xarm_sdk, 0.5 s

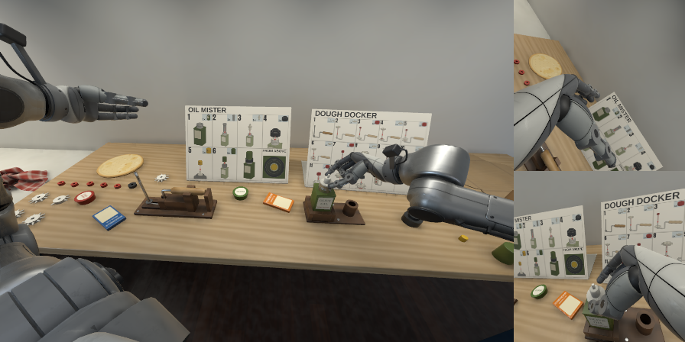R 608 82 151, -24 65 -72, 93 37 2, 22, tips 14 24 134, 16 76 135, 7 47 75, -11 45 67. L 377 546 357, 91 -32 -25, -24 -92 32, 104, tips 9 10 133, 25 -112 135, 6 -113 135, -11 -113 131. Base. Camera 129 47 494, 69 42 -59, 52 -86 0
right.set_servo_cartesian([607.8, 82.0, 151.2, 178.3, -44.1, 112.6])
right.set_gripper_position(177)
right.move_thumb(14.2, 23.9, 133.9)
right.move_index(16.5, 76.1, 135.0)
right.move_middle(7.1, 47.1, 75.0)
right.move_ring(-10.9, 44.9, 67.4)
left.set_servo_cartesian([377.2, 545.9, 357.4, 127.7, -66.4, 35.3])
left.set_gripper_position(850)
left.move_thumb(8.8, 9.9, 133.1)
left.move_index(24.9, -112.5, 134.8)
left.move_middle(6.5, -112.5, 135.3)
left.move_ring(-11.4, -113.3, 131.3)
base.move(0.0, 0.0, 0.0)

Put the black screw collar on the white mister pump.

right.set_servo_cartesian([615.4, 64.9, 166.7, 177.4, -41.4, 114.7])
right.set_gripper_position(203)
right.move_thumb(13.5, 20.5, 133.8)
right.move_index(16.6, 81.5, 135.1)
right.move_middle(6.6, 46.8, 79.9)
right.move_ring(-10.9, 43.9, 71.4)
left.set_servo_cartesian([377.2, 545.8, 357.3, 127.7, -66.4, 35.2])
base.move(0.0, 0.2, 0.0)
